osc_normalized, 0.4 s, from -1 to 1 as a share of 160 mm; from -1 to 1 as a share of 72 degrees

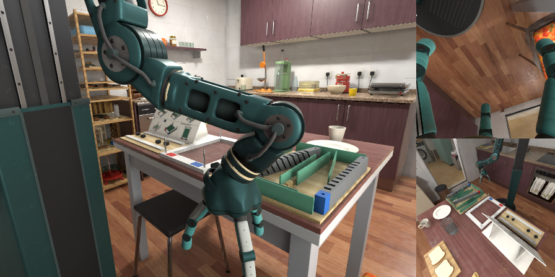R 326 -29 20, 0 0 -100, 100 0 0, 148, tips 0 -84 153, 73 42 153, -73 42 153. Base. Camera 391 -372 322, -28 92 -26, 96 28 -2

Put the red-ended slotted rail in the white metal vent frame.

[0.002, -0.003, -0.002, 0.000, 0.000, 0.000, -1.00, 0.000, 0.000, 0.000, 0.000, 0.000, 0.000, 0.000, 0.000, 0.000, 0.029, 0.000, 0.020]
